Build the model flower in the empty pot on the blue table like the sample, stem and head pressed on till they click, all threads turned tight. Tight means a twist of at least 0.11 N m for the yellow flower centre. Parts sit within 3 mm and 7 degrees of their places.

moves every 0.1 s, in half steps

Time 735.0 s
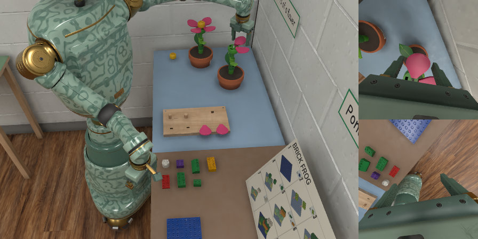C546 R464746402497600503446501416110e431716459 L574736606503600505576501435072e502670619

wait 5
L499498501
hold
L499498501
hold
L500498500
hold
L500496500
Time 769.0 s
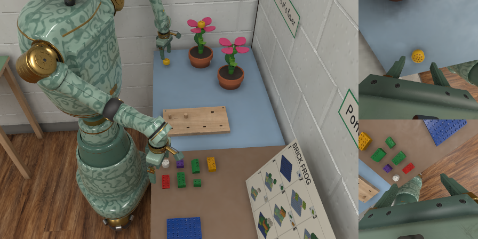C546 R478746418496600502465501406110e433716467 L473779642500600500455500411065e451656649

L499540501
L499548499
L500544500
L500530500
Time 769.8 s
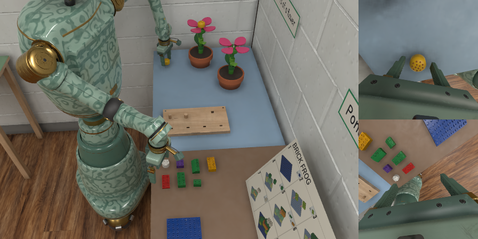C546 R478746418496600502465501406110e433716467 L473791642500600500455500411065e454666647

L500498500500500500460
L500498500500500500460
L500500500500500500460
L500500500500500500490
L500500500500500500490
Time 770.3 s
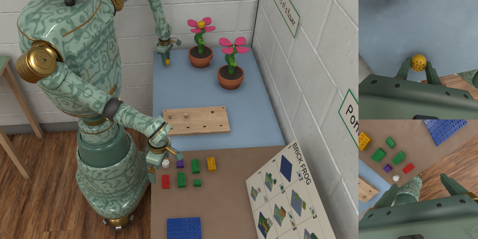C546 R478746418496600502465501406110e433716467 L473791642500600500455500411038e454666647

L500500500500500500490
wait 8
L500490500
L500474497
L501452487500496500500
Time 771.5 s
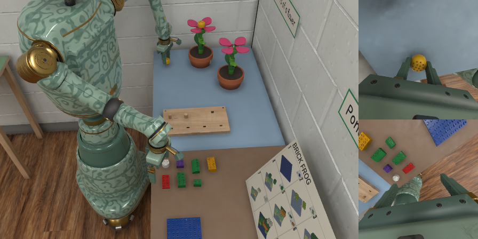C546 R478746418496600502465501406110e433716467 L473788642500600500455500411038e453664648

L505432474499488499500
L518414459497476500500
L533400446499464501500
L545398438499456501500e475446503
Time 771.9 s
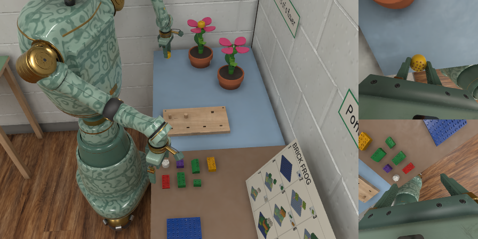C546 R478746418496600502465501406110e433716467 L477771634500600500470500405038e450651649

L557400438499452501500
L565406438497448500500
L571410438499446501500
L578414439499442501500
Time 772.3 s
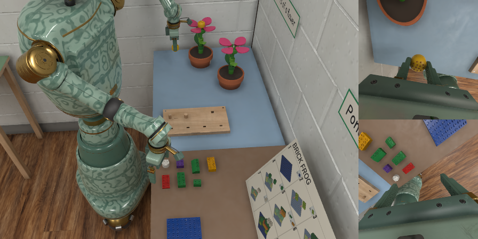C546 R478746418496600502465501406110e433716467 L490751622500600500506500400038e447645649

L585420440497440500500
L589424442497440500500
L594428443497438500500
L598434444500436500500
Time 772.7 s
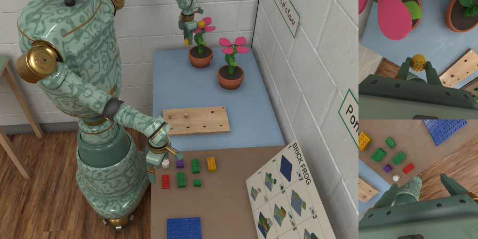C546 R478746418496600502465501406110e433716467 L509735610500600500548500412038e454653648

L602438448500436500500
L606442450499434499500e578592450
L611448454499432499500e592572430
L615456455500430500500
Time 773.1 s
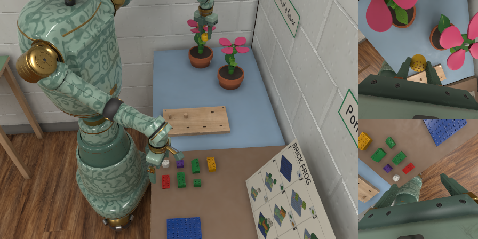C546 R478746418496600502465500406110e433716467 L528725601500600500579500439038e469671638

L618464461500428500500
L625476470500428500500
L623492482500430497500
L592518497500448497500
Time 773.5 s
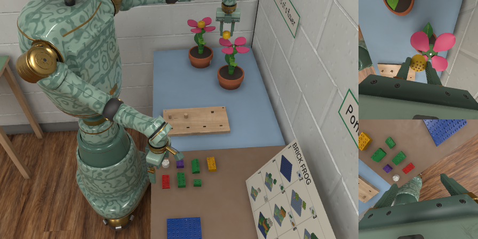C546 R478746418496600502465500406110e433716467 L556719594499600499600501493038e489674616

L557538507503468497500
L527530509
L509514503501496499500
hold
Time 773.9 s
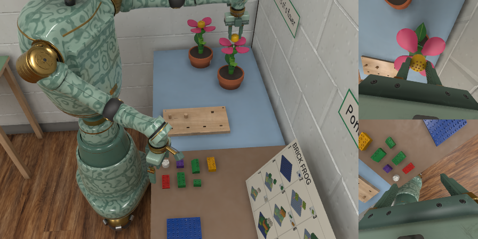C546 R478746418496600502465501406110e433716467 L564724595500600500600500507038e493675608

hold
L499506499
L497512500497500500500
L497522500
